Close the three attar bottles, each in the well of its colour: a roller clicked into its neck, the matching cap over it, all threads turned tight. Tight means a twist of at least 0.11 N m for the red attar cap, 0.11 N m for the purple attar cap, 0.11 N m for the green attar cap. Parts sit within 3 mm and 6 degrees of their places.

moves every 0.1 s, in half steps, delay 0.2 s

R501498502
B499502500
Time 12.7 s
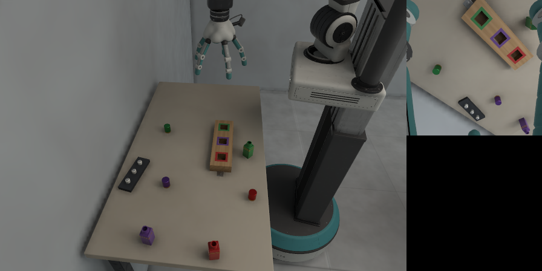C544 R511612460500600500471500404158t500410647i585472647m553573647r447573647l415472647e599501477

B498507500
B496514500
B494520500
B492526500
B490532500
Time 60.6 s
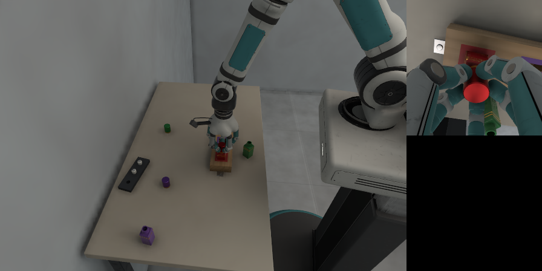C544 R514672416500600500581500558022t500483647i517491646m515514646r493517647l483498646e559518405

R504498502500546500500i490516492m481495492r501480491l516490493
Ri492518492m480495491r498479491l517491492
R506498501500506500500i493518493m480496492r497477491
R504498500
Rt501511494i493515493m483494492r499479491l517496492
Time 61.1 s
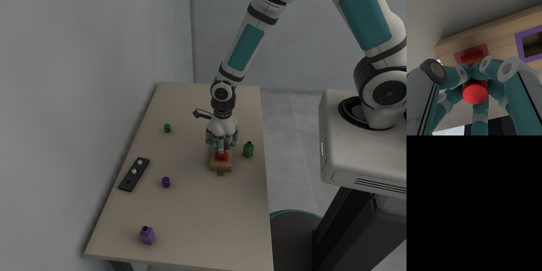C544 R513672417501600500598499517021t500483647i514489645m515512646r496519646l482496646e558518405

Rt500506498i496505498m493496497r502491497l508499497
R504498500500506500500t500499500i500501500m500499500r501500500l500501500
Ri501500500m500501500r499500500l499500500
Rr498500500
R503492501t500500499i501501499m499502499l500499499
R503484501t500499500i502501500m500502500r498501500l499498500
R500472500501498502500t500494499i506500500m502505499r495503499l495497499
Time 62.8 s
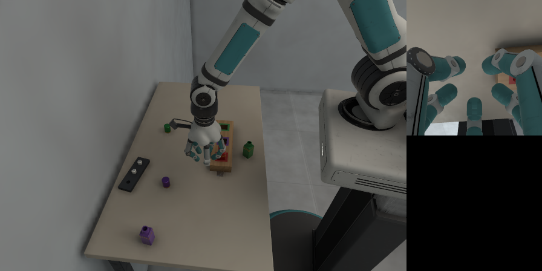C544 R495662392500600501589499545040t500471646i526491646m517523647r484523646l473492647e556519391

R439504420498476501500
R439502420498476501500
R440502419500476500500
R440504419500476500500
R439506420498476501500
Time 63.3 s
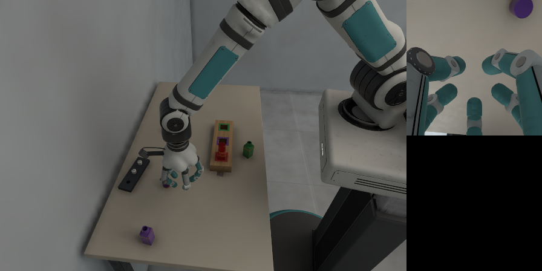C544 R477663369500600501576499565040t500471646i526491646m517523647r484523646l473492647e546529380

R440508422498476501500
R442514423498476501500
R450520432498476501500
R463524448498476501500
R475522468498478501500
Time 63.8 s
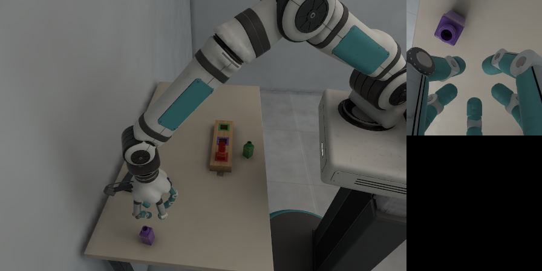C544 R461666349501600501561499579040t500471646i526491646m517523647r484523646l473492647e539541371

R489520486499484503500
R498512497499490503500
hold
hold
R503498501l501500500
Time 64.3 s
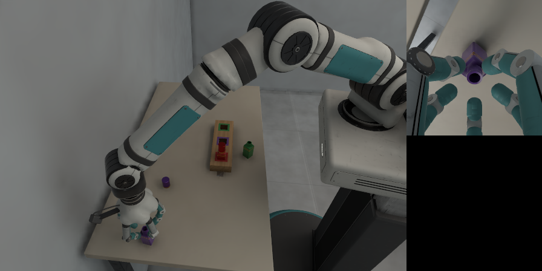C544 R455672340500600500546499589040t500471646i526491646m517523647r484523646l473492647e534551367

R503504501t500503500i497502500m498497500r502497500l504501500
R504510502t500504500i496502500m497496500r502496500l505501500
R502516503t500504500i496502500m497496500r502496500l505502500
R502518503t500504500i496501500m497496500r503496500l505502500
R504512502t500504500i496501500m497496500r503496500l505502500
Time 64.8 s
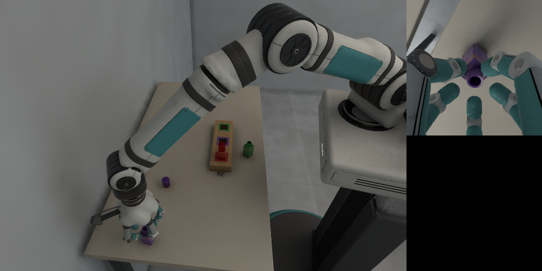C544 R455675340500600500546500589033t500475646i523493646m514519647r485520646l478493647e534552367

R503504501t500504500i496501500m497496500r503496500l506502500
R503500501t500504500i495502500m497496500r503496500l506502500
Rt500504500i495502500m497496500r501500500l501500499
Rt500504500i495502500m499499500r500501500
Rt500504500i500500499m500500499
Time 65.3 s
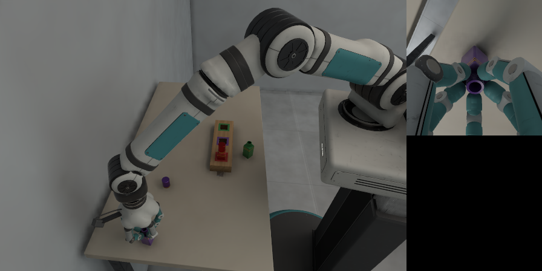C544 R455677341500600500546500589021t500481646i518494647m511515647r489515647l483495648e533553366

Rt500501500i498501499m499498499r500499500l501500500
Rt500504498i492503496m495492496r504493497l507502497
Rt500504497i491503496m494491495r505492496l509502496
Rl508502496
R504492502t500505497i492503495m495492495l508502496
R507480507i490503495m496492496r504495497l509502496
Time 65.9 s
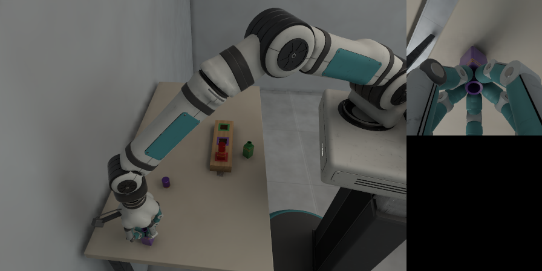C544 R455677341500600500546500589015t500484646i515495646m508513646r491512645l485496646e533553366

R517468523500498500500t500506497i489504494m495491495r505494496l510502495
R528462541
R538458561500498500500t500507496i488504493m494490494l511502493
R548460574500496500500t500508495i486505492m494489493r506492494l513503492
R554462582t500509495i485505491m493488492r507491494l514503492
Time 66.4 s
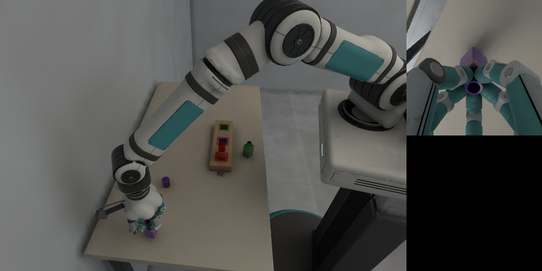C544 R458672345500600500545500589014t500484646i515495646m508512646r491512645l485496646e536546369

R556466586499498498500t500510495i484506490m492487491r507491493l514503492
R557468587499496498500m492487492
R557470587
R556468586502498499500
R556470586502496499500
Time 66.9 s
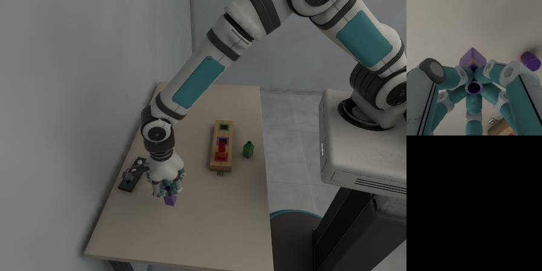C544 R473661370500600499542501591013t500484646i514495646m508512646r492511644l486496645e548527383

R556470586
R557470587500498500500
R557470587500496500500
R556470586i484505490m493487491r506491494l515502492
R556470586502498499500
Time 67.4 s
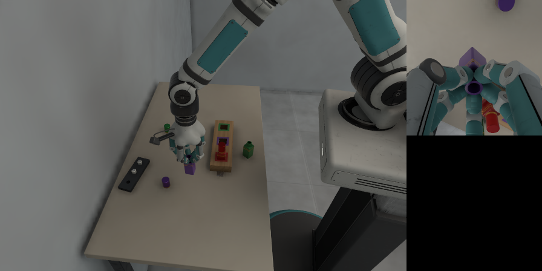C544 R489653394500600499539501592013t500484646i514495646m508512646r492511644l486496645e561516394

R557472587502498499500
R557478587502496499500
R555486588
R555502588502498499500
R554520582502498499500
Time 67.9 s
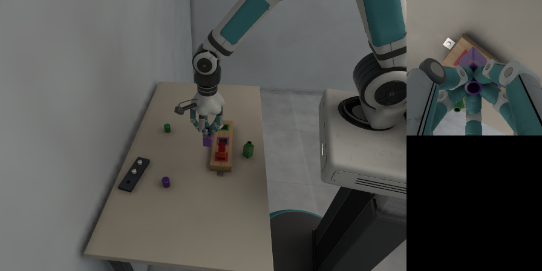C544 R502647416500600500537500593013t500484646i514495646m507512645r491511644l486495645e571510400

R544544567500496500500m494487492
R533562550
R522568531502498499500
R512562516502496499500
R506542506
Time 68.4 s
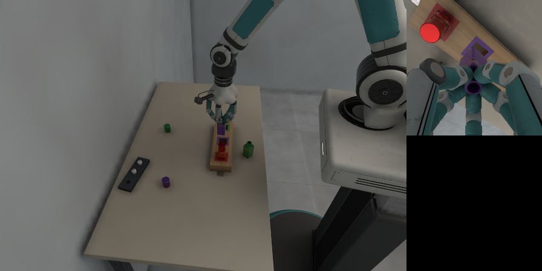C544 R515658436500600499534501594013t500484646i514495646m507511645r491511644l486495645e568514412

R503524501
R503510501
hold
Ri484505490m495487492r506492495l516502491
hold
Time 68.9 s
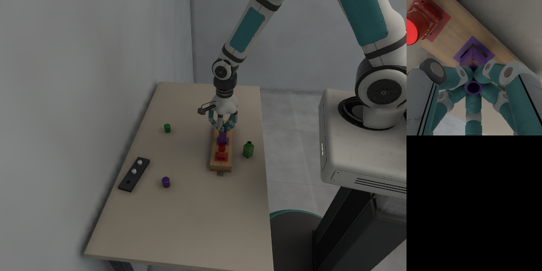C544 R516667438501600500533500594013t500484646i514495646m507511645r491511644l486495645e564517414

hold
R503502501500494500500
R501506502500490500500
R501508502
R503510501
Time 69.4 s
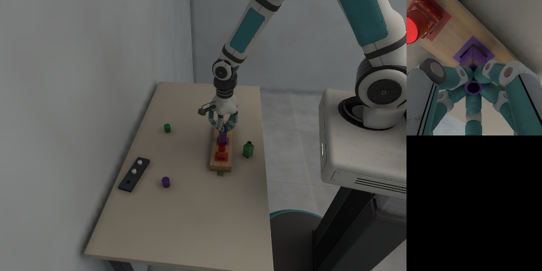C544 R516667438501600500530500595013t500484646i514494646m508511645r491511645l486495645e564517415

R503512501
R503516501
R503518501
R503518501
R503514501
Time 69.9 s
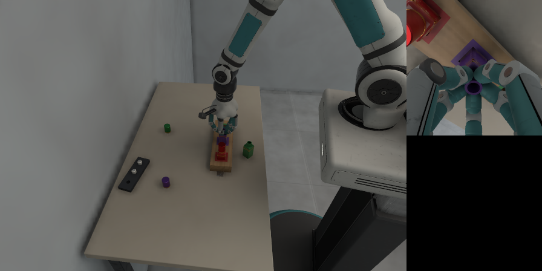C544 R516672438501600500529500596013t500484646i514494646m508511645r491511645l486495645e560520416

R504510500
R503506501
hold
hold
R502500499500496500500t500508496i487504493m496490495r505494497l513501494
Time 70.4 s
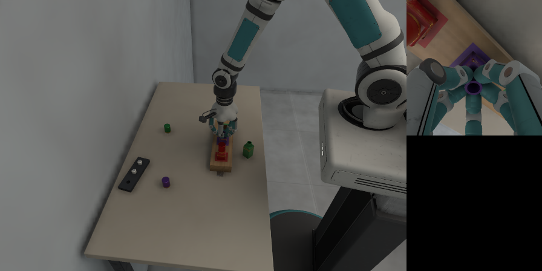C544 R516675438501600500529500596013t500484646i514494646m508511645r491511645l486495645e558522417

Rt500503499i496501498m499497499r502498499l504500498
R503500501500498500500t500499500i501500500m501500500r500500499l499500500
R503498501m501500500r500500499
R502490499m501501500r500501500
R500478500500498500500t500499500i500500499r499501500l500500499
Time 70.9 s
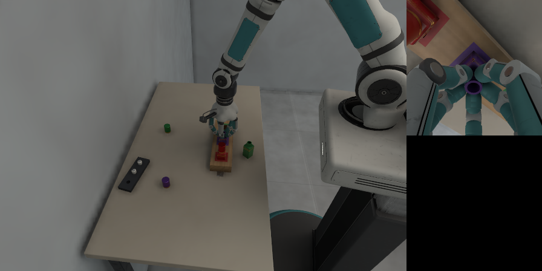C544 R516675438501600500527500596016t500482646i516494646m508513646r490512645l484495646e559522417

R493462497500492500500t500497499i502499499m502502499r498503499l498499499
R483454492500484500500t500494500i506498500m504506500r496505500l494498500
R458462481500476500500i507498501m504505500r497505501l494498501
R431476472500470500500i505499501m503504501r498504502
R414492464500466500500m502502501
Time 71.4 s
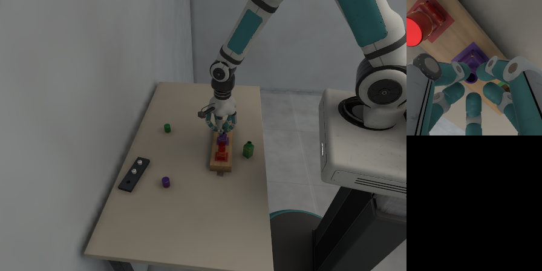C544 R513667436500600500518500598025t500478646i519493646m511516646r488516645l481494645e562518414

R406502459498466501500r499502501
R405510460498466501500
R405514460498466501500
R406516459498466501500
R406516459501466502500
